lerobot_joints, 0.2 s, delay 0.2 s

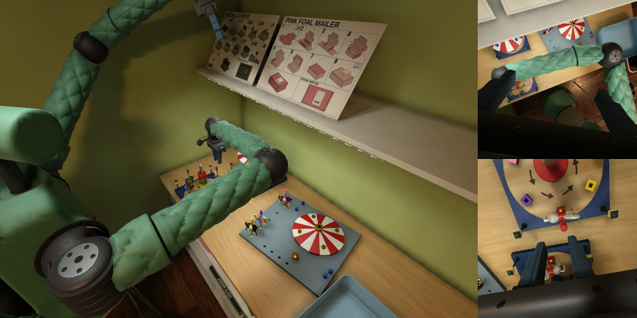R joints 94 14 -100 87 -86 81 -95, 803 126 209, 0 0 -100, 21 98 0, 30. L joints 131 22 -87 75 127 -95 18, 740 -27 833, 12 -33 -94, -71 -69 15, 110. Torso joints 735. Base. Camera 89 -685 968, 60 55 -58, 66 -75 -4
{"right_j1.pos": 94.3, "right_j2.pos": 13.8, "right_j3.pos": -99.9, "right_j4.pos": 86.8, "right_j5.pos": -86.1, "right_j6.pos": 80.9, "right_j7.pos": -95.4, "right_grip.pos": 27, "left_j1.pos": 130.7, "left_j2.pos": 22.4, "left_j3.pos": -87.1, "left_j4.pos": 75.2, "left_j5.pos": 126.6, "left_j6.pos": -94.7, "left_j7.pos": 18.2, "left_grip.pos": 100, "t1.pos": 735.1, "forward.pos": 0.0, "left.pos": 0.0, "turn_left.pos": 0.0}

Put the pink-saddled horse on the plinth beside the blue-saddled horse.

{"right_j1.pos": 96.2, "right_j2.pos": 21.3, "right_j3.pos": -100.4, "right_j4.pos": 89.0, "right_j5.pos": -84.8, "right_j6.pos": 81.5, "right_j7.pos": -103.1, "right_grip.pos": 27, "left_j1.pos": 130.9, "left_j2.pos": 22.1, "left_j3.pos": -87.1, "left_j4.pos": 74.6, "left_j5.pos": 126.7, "left_j6.pos": -95.1, "left_j7.pos": 17.9, "left_grip.pos": 100, "t1.pos": 730.9, "forward.pos": 0.0, "left.pos": 0.1, "turn_left.pos": 0.0}
